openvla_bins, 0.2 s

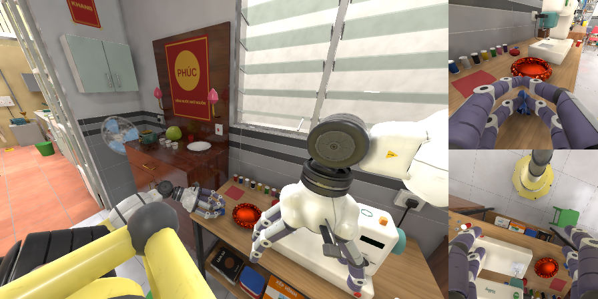R 202 289 405, 0 91 41, -97 -11 24, 202, tips 30 -117 235, 29 116 235, -29 116 235, -29 -116 235. L -27 347 907, 93 35 14, -1 40 -91, 0, tips 29 7 235, 29 -11 235, -29 -10 235, -29 15 235. Camera 1500, 0 -91 -41

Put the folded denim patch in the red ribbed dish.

128 128 128 128 128 128 255 128 128 128 128 128 128 128 128 128 128 128 128 134 114 120 128 128 128 0 128 128 128 128 128 128 128 128 128 128 128 128
